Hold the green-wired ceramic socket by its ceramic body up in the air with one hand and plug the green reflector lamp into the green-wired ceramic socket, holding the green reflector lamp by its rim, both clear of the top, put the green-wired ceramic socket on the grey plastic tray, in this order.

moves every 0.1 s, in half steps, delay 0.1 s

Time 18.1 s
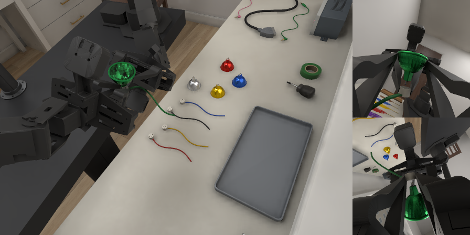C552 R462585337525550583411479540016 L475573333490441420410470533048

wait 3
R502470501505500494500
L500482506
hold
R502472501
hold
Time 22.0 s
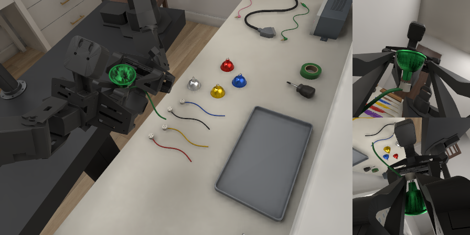C552 R462585337525550583410480539016 L475575333490441420411470533061

L499478502493500499500
L497474503491502498500
L497470503
L497468503491502498500
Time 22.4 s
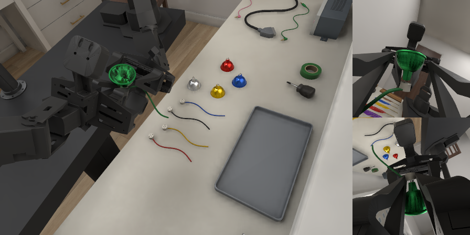C552 R462585338525549583410480539016 L474574333489441420411470534061

L500470503490500499500
hold
hold
hold
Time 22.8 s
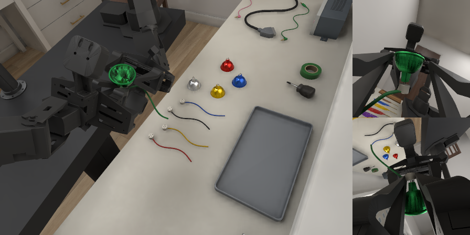C552 R462585338525549583410480539016 L474574333489440421411471534061

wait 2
R497468503 L502476501
R495468506504498493500 L502474501
R494468508
L504472501493498499500
R494468508
hold
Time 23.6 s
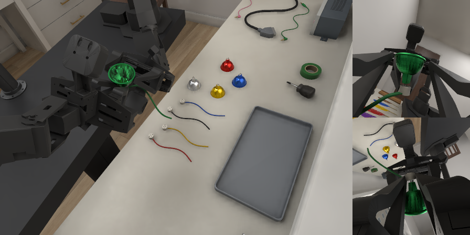C552 R462585338525549583410480539016 L475573333489439421411471534061

hold
L502472501493500499460
L502472501493500499460
L502474501493500499460
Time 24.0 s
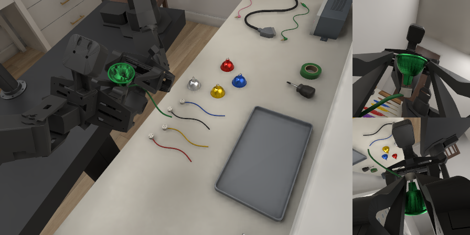C552 R461585338525549583410480538016 L475573333490439421411471534049

L502474501493498499490
L502474501493498499490
L502474501493498499490
hold
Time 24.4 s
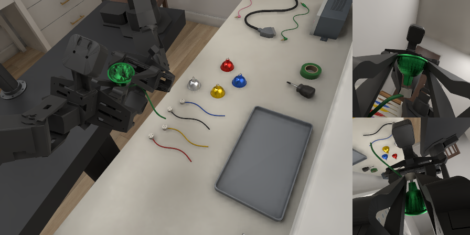C552 R461585338525549583410480538016 L475573333490439422411471534048

hold
hold
hold
hold
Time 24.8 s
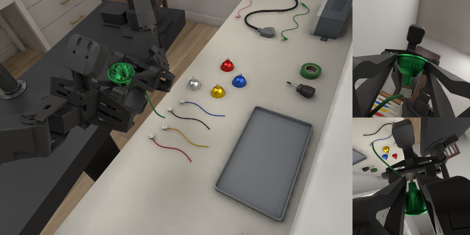C552 R461585338525549583410480539016 L475573333490439422411471534048

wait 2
R503452500505502491500 L493496499498502499500
R508434497508504488500 L487516497506502500500
R513416490511506483500 L481538497510504501500
R520402486513508479500 L475556495514506502500
R520398486 L475560495516504500500
hold
L473554495514502496500
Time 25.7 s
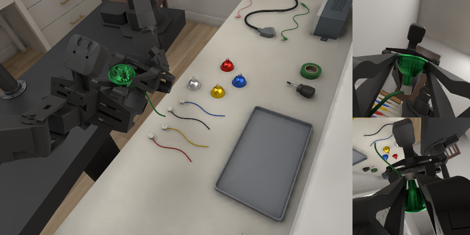C552 R461585338525550583410481539016 L475574333490439421411470534048

L473554495515500495500
hold
L473554495514502496500
R520396488
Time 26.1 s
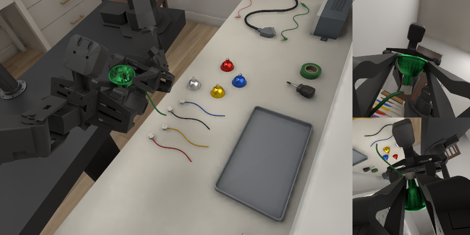C552 R461585338525550583410481539017 L475575333491440421409472532048

hold
L471552494514504499500
hold
hold
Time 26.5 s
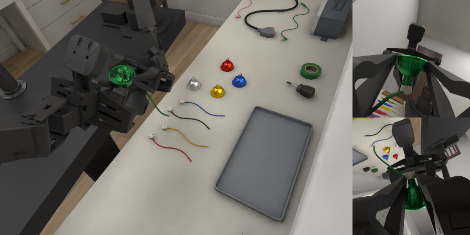C552 R462585338525550583410481539016 L475575333491439421409473531048

hold
R515414492511506483500 L478534495511504499500
R510432495509504487500 L485518495506504500500
R505450497506502490500 L494500498501502498500
R502468501505500494500 L501482498496502499500
R499476502503500497500 L504468501494500498500
R497482503 L507456504491500498500
R497484503 L507452504
